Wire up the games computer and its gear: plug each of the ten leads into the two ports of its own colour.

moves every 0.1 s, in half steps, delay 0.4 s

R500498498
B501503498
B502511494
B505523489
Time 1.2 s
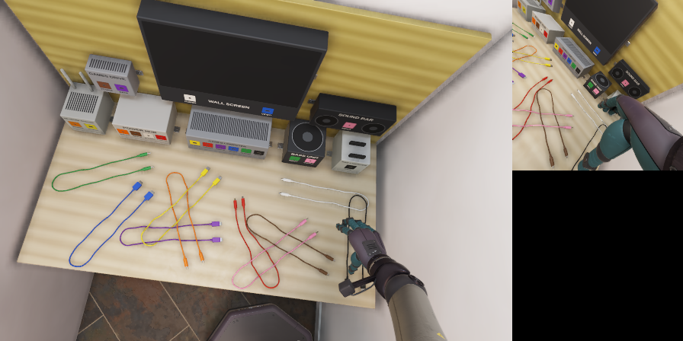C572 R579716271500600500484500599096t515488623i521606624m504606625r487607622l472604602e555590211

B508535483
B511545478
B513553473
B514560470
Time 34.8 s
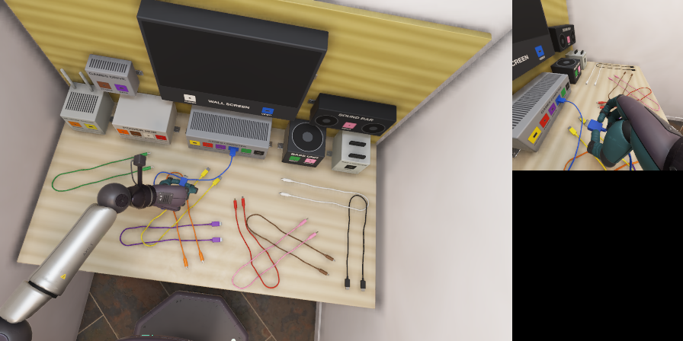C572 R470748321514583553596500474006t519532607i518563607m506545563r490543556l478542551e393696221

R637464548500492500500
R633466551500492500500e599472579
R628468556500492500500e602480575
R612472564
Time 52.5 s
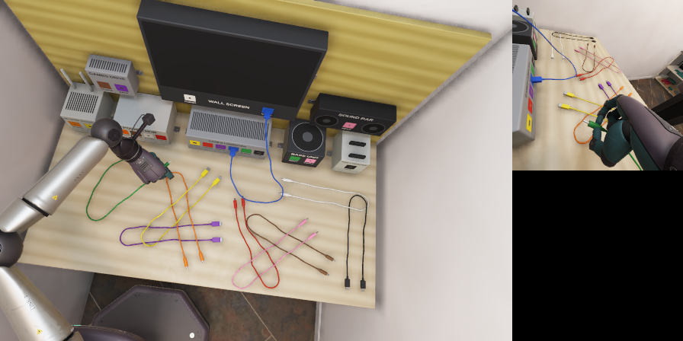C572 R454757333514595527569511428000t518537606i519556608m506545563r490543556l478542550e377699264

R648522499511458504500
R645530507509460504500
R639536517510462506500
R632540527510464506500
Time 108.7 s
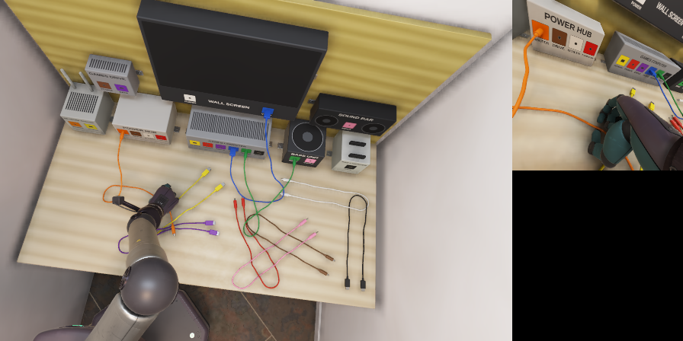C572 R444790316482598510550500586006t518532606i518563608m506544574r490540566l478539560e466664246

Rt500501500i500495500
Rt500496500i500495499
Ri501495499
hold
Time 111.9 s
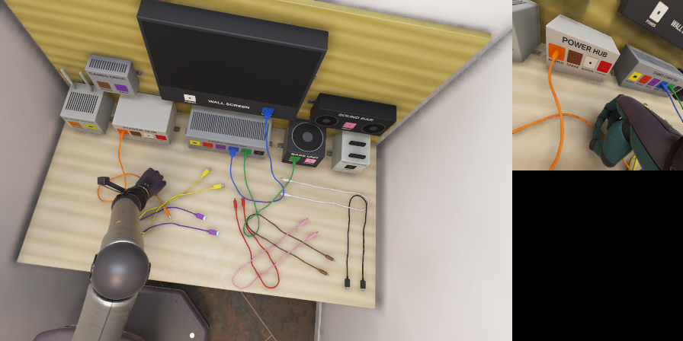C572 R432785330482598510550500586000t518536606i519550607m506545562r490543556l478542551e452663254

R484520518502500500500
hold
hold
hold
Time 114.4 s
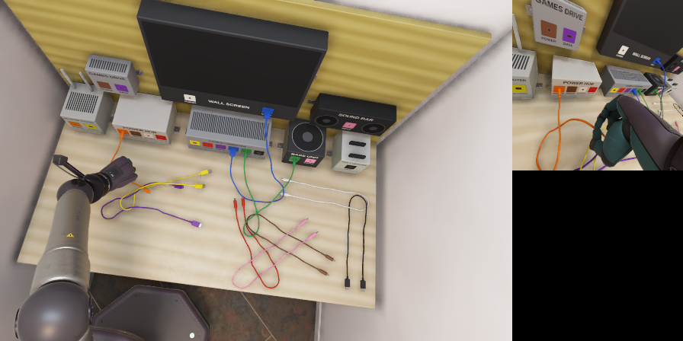C572 R418751326485598515570500572000t518537606i519549608m506545563r490543556l478542551e436644235

Rt502513492i503488491m500500499
Rt501510495i502491494
hold
Rt501510495
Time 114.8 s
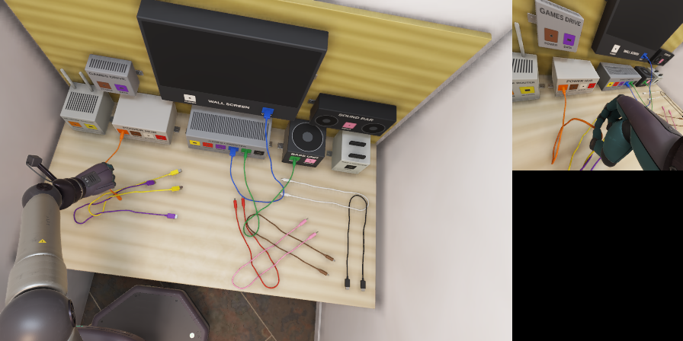C572 R409746321487598517578499563000t518537607i519549608m506545563r490543556l478542551e431642233

hold
hold
Rm500500501
hold
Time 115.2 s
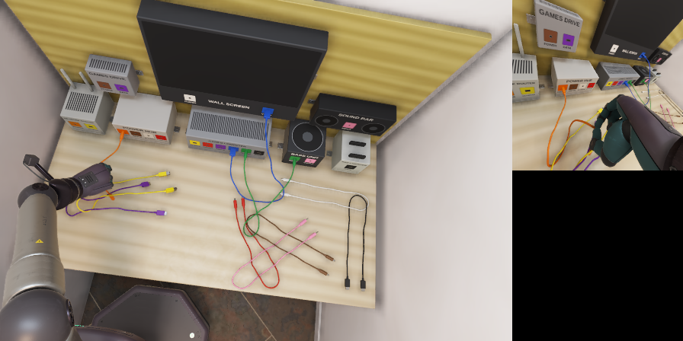C572 R408746320487598517579499562000t518537607i519549608m507545562r490543556l478542551e431642232

hold
hold
R515506505500502500500
R529512510500504500500
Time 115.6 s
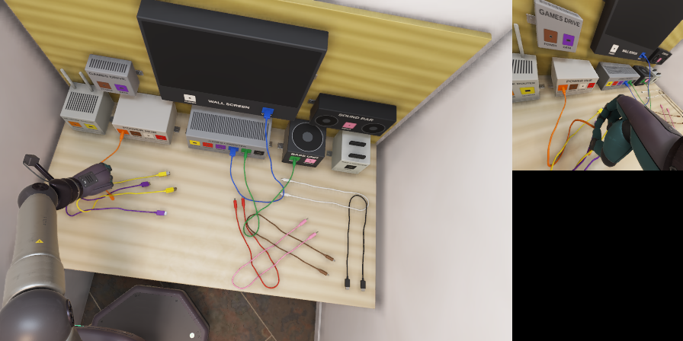C572 R408746320487598517578500562000t518537607i519549608m507545562r490543556l478542551e431642232

R547520518500508500500
R559524523500512500500
R568524527500514500500
R570522529500516500500
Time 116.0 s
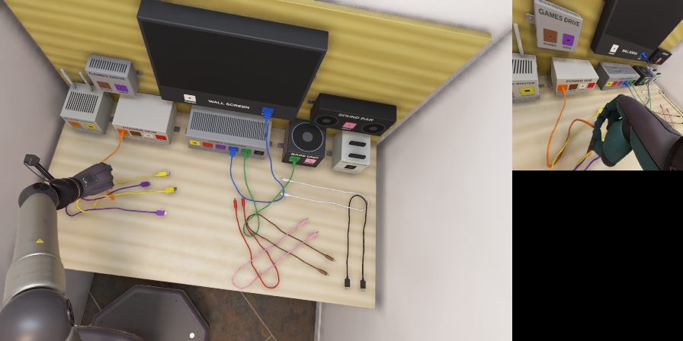C572 R409746321487598517579499562000t518537607i519549608m507545563r490543556l478542551e431642233

R572516528500518500500
R572510528500520500500
R575504530500522500500e524518523
R572502528500522500500
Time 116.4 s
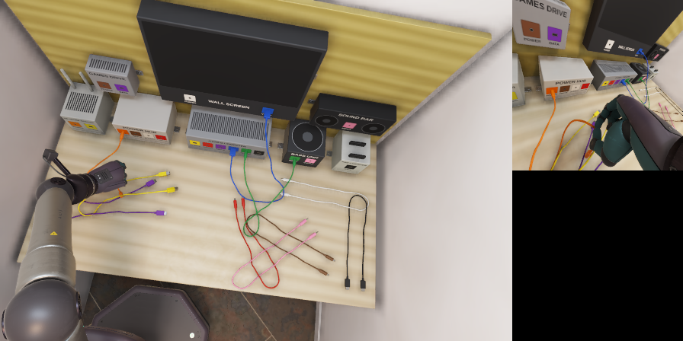C572 R418750325488598517582500557000t518537607i519549608m507545563r490543556l478542551e433644236

R563500524502518500500
R550498519502514500500
R531498511502510500500
hold
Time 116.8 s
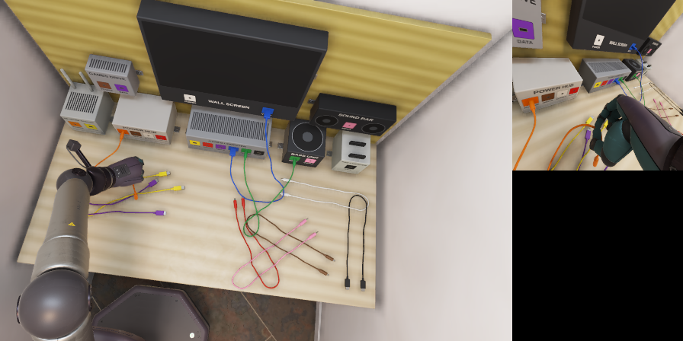C572 R429752330490598518588500547000t518537607i519549608m507545563r490543556l478542551e435646240

hold
hold
hold
hold
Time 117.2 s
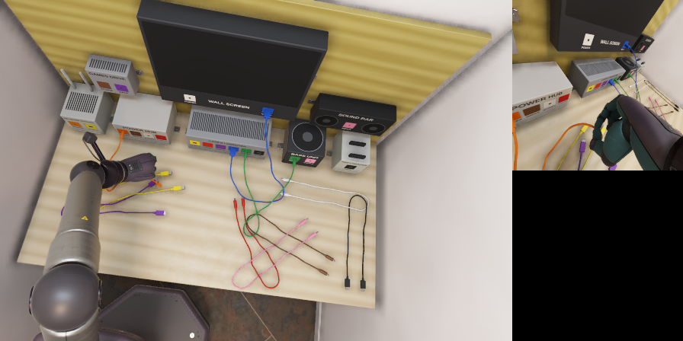C572 R437752333492598519592500540000t518537607i519549608m507545563r490543556l478542551e438648242

hold
hold
hold
R501498498
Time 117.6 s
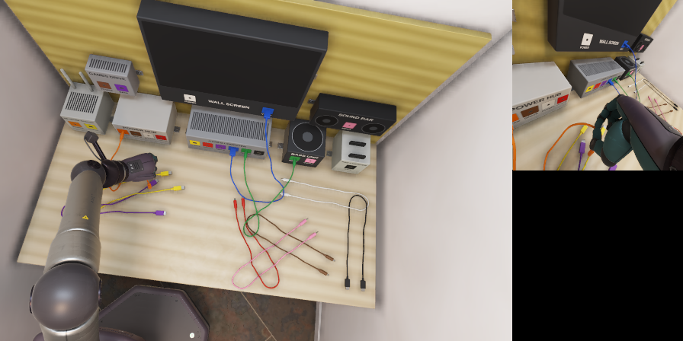C572 R437752333492598520592499540000t518537607i519549608m507545563r490543556l478542551e438649242

hold
hold
hold
hold
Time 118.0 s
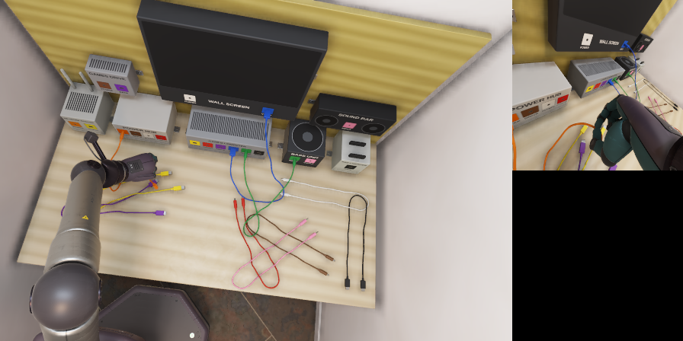C572 R437752333492598520592499540000t518537607i519549608m507545563r490543556l478542551e438649242

hold
hold
hold
hold
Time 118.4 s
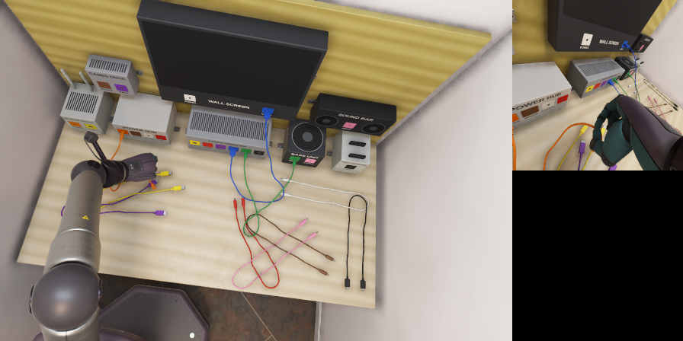C572 R437752333492598520592499540000t518537607i519549608m507545563r490543556l478542551e438649242

R499498496
R494490485498502500500
R486482468498504500500
R476474442496508501500
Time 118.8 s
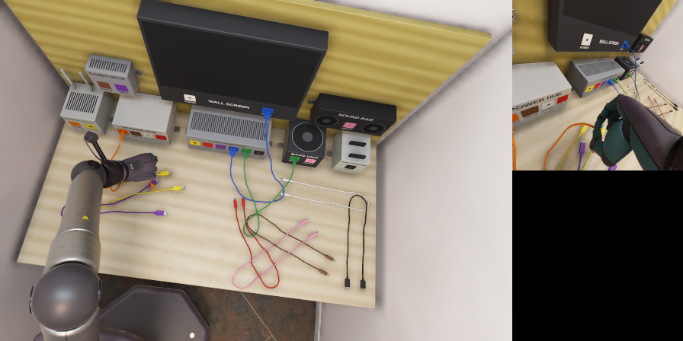C572 R437752333492598520592499540000t518537607i519549608m507545563r490543556l478542551e438649242

R469476419496510501500
R460482398492510500500
R455492387488510501500e483470444
R453500379486510501500t501511494i502490493
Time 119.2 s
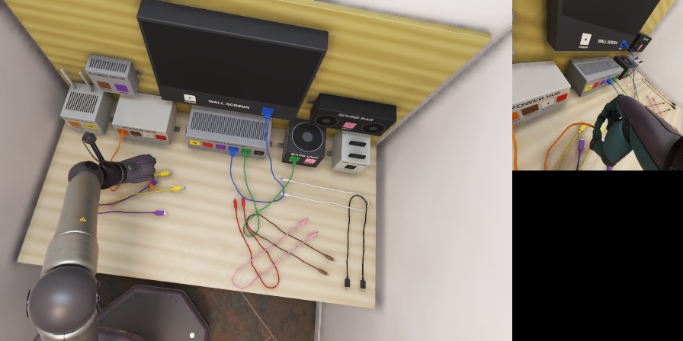C572 R436751331492598519592500539000t518537607i519549608m507545563r490543556l478542551e438648241

R453504376484510504500t502513493i503489492
R452504374484510504500t502514491i503487490
R452504374484510504500t502516490i503486489
R453504377484510504500t502518489i504484488
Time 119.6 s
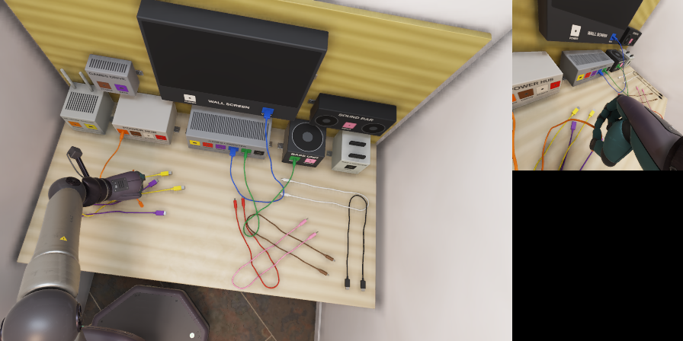C572 R429748315493599515594502533000t518537607i519549608m507545563r490543556l478542551e434642233

R459508384486510501500t502519487i504483486
R467522409488506503500t503519487
R477540438490504502500
R487556472e505514546
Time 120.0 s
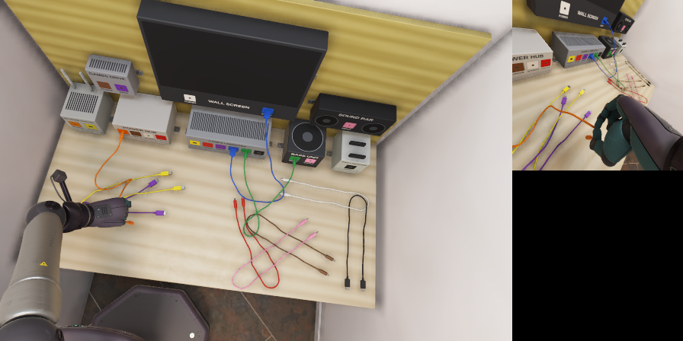C572 R422749295492599508596506528000t518537607i519549608m507545563r490543556l478542551e431638223

R493566497t502515491i503486490m500500499e508524570
R496570517t501511494i502490493r499501499
R495572530t501510495i502491494
R493572539
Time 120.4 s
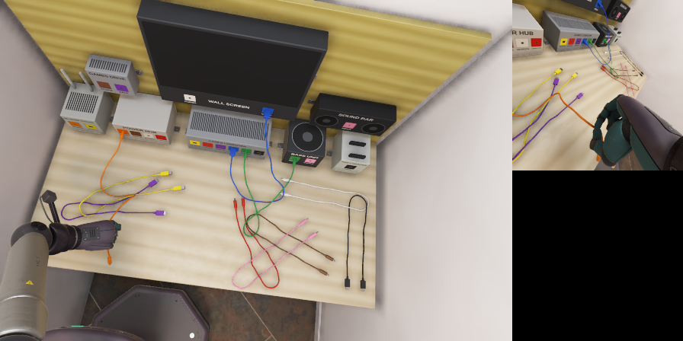C572 R416753281491600503597508524000t518537607i519549608m507545563r490543556l478542551e428636218

R492570543
R493566543m500500501
R493560543r500500501
R495554538
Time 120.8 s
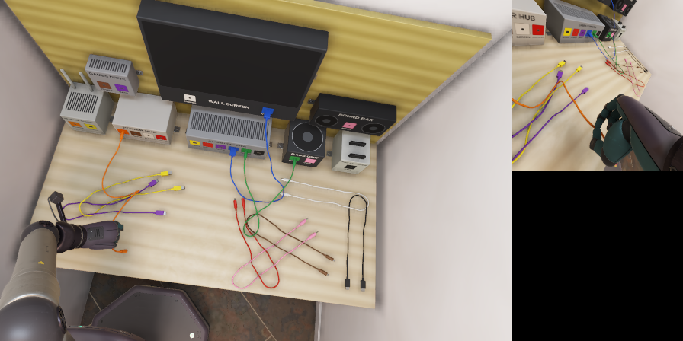C572 R415764284491600501597509523000t517537607i519549608m507545562r490544555l478542551e429640230

R494550536e495546559
R496548536
R496546536
R496542534
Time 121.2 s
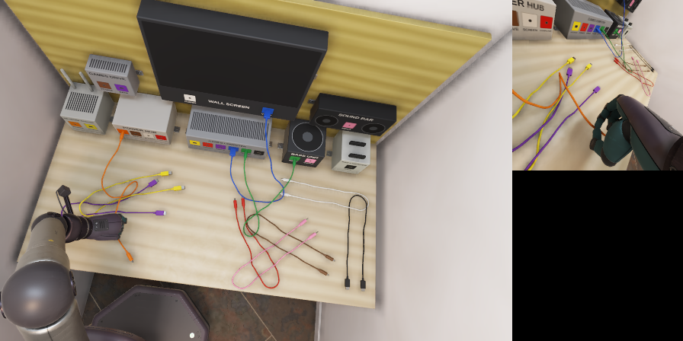C572 R414775291491600501597509523000t517537607i519550608m507545563r490544556l478542551e428648243

R495536530
R498524519
hold
hold
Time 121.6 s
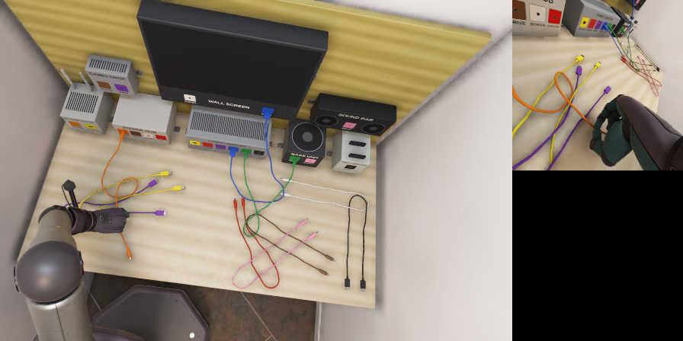C572 R413783297491600501597509523000t517537607i519550608m507545563r490544556l478542551e427655252

hold
hold
hold
Rt501508495i502493494m500500501r500499500l500500501
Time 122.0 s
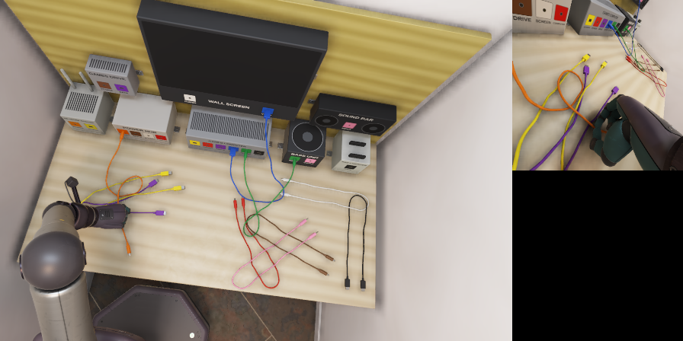C572 R412787300491600501597509524000t517537607i519550608m507545563r490544556l478542551e426659257

Rt500502498i500502498m500500502r500498503l501498504
Rt500494500i498512499m500499506r500497507l501498506
Rt500491500i498515500m500499510r500498508l501498507
Rt500491501i498513501
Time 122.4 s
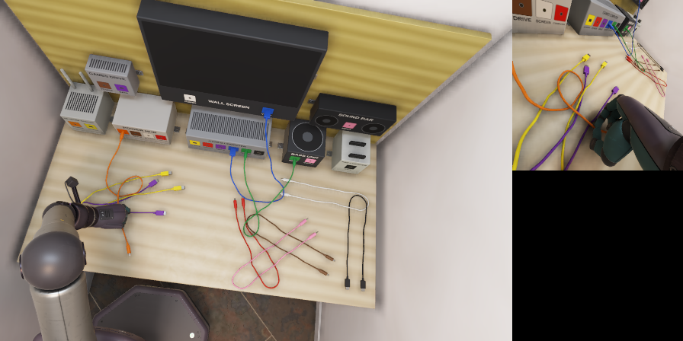C572 R412787300491600501597509524000t517537607i519550608m507545563r490544556l478542551e426659257

Rt500496500i499506501r500499503
Ri500501500m500500502r500500502l500500501
hold
hold
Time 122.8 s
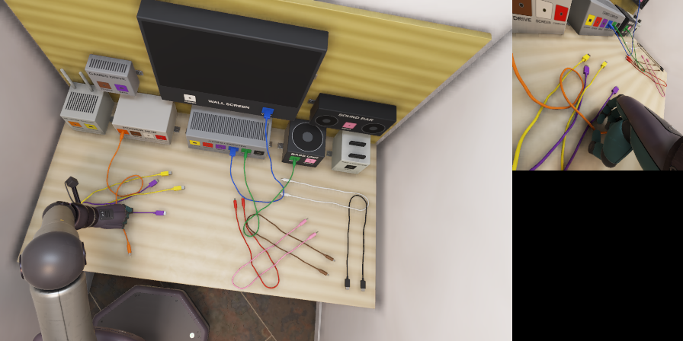C572 R412787300491600501597509524007t517531606i518562607m507543571r490540564l478539558e426659257

hold
hold
hold
hold
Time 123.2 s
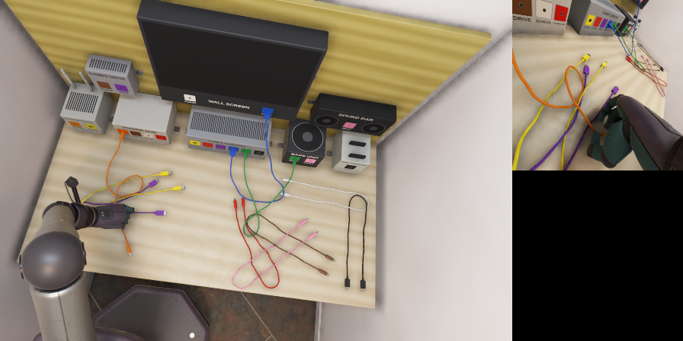C572 R412787300491600501597509524011t517528607i518566608m507543574r490540566l478539559e426659257

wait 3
R501492498
R501480498
R501464498
R501450498
R500432500e515464459
R502412500e518456446
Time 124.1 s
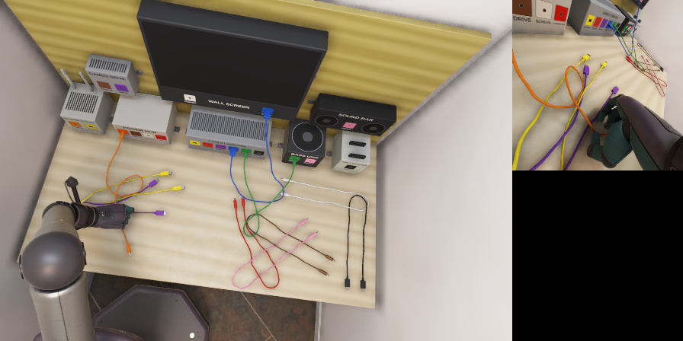C572 R412786300491600501597509524011t517528606i518565608m507543574r490540566l478539559e426659257

R502400500e518452438
R501396498e514452435
R501408498
R501428498
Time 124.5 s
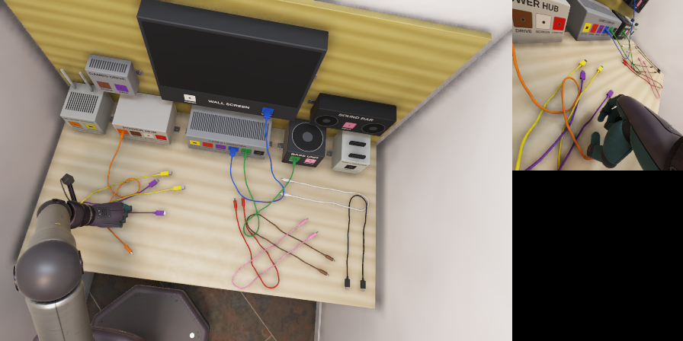C572 R412778300491600501597509524010t517529606i518565608m507543574r490540566l478539559e427655252

R501452498
R501474498
hold
hold
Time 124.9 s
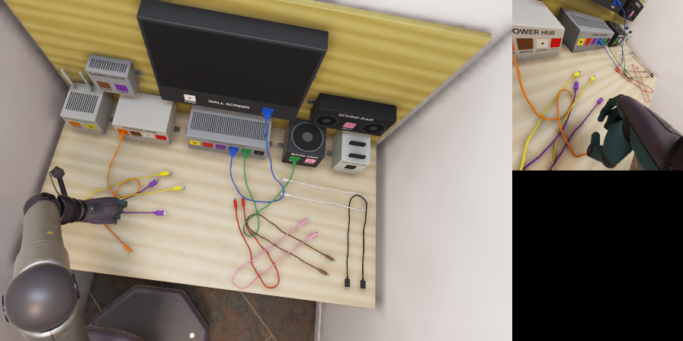C572 R412763300491600502597509523010t517529606i518565608m507543574r490540566l478539559e429647242

hold
hold
hold
R501502496498498499500
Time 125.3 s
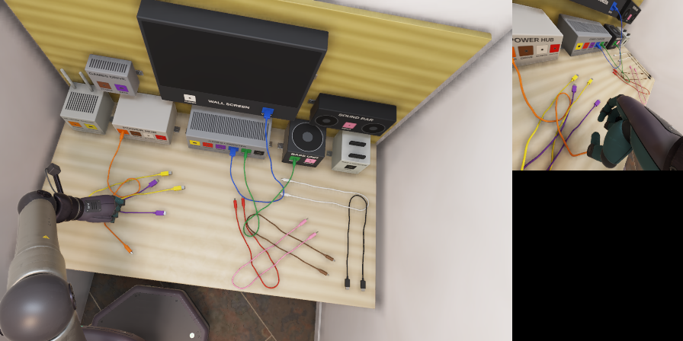C572 R412758300491600501597509524010t517529606i518565608m507543574r490540566l478539559e430645238

R501504494492494500500
R500508492487490499500
R499512488482484500500
R501516485478480501500
R500518482472476502500
R501520479468470503500e523518521
R498520476464466504500e528520524
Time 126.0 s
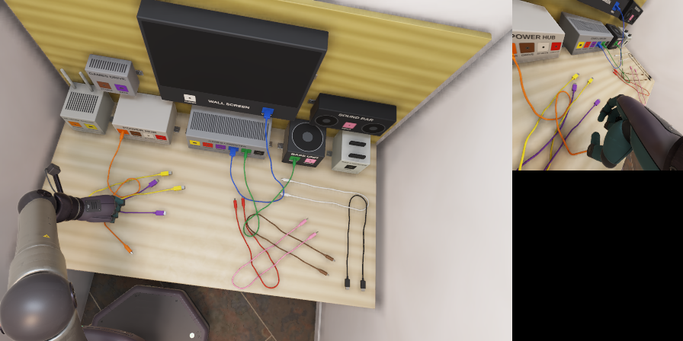C572 R412759300491600498596509526010t517529606i518565608m507543574r490540566l478539559e430645239

R500522473461462507500
R499522469457458510500
R499522467454454513500
R498520466450448516500
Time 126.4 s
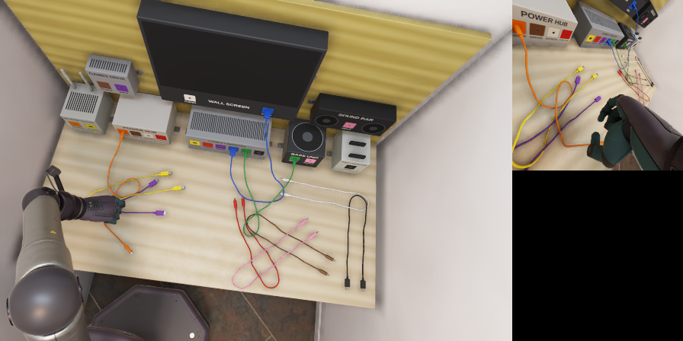C572 R412762297492598483592514536010t517529606i518565608m507543574r490540566l478539559e432647241

R498518466449444520500
R500514465448442524500
R500510465447440529500
R500508465448436535500
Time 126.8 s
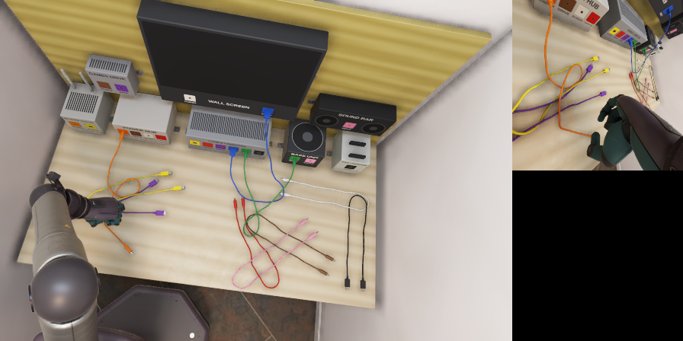C572 R412765291494591459582528550010t517529606i518565608m507543574r490540566l478539559e437651246

R502506467449434538500
R503502469451432544500
R506498472454432550500
R507494476457432555500
